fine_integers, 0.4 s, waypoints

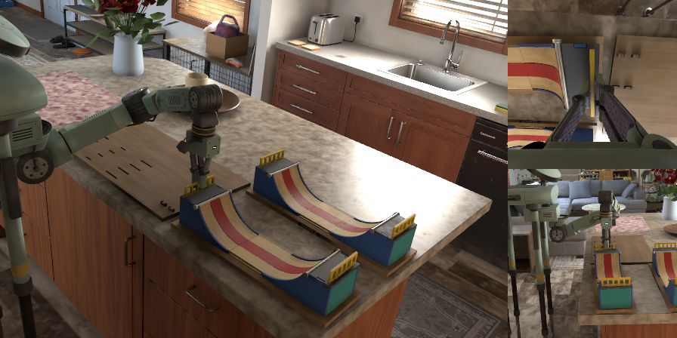R 512 -425 131, 0 -1 -100, -4 100 -1, 5. Base. Camera -341 -1360 837, 67 58 -46, 69 -71 10
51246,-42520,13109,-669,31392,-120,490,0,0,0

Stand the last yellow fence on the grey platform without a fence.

51246,-42520,13109,-893,31413,-23,1591,-6,25,0
